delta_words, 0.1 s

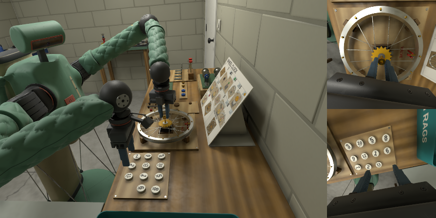R -149 431 499, 0 100 0, -8 0 -100, 62. L -35 473 805, 1 100 0, 95 0 -32, 20. Base. Camera 559, -4 48 88, 100 8 0

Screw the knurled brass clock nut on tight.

R right 0 L down 3 near 1 close 6 B500500500
